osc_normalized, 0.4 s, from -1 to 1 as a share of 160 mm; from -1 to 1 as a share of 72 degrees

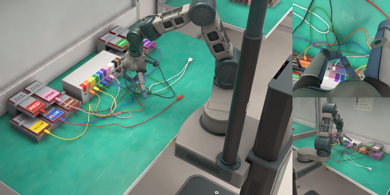R 504 -28 108, 16 -8 -98, 51 86 1, 1, tips 0 -10 155, 123 0 139, 0 10 155, -123 0 139. Base. Camera -368 1107 1201, 44 -62 -64, -82 -58 0

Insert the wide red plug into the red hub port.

[-0.470, -0.390, -0.046, -0.005, -0.002, -0.376, 1.00, 0.000, -0.027, 0.017, -0.036, 0.000, 0.030, 0.000, 0.021, 0.023, 0.029, 0.000, 0.021, 0.000, 0.000, 0.000]
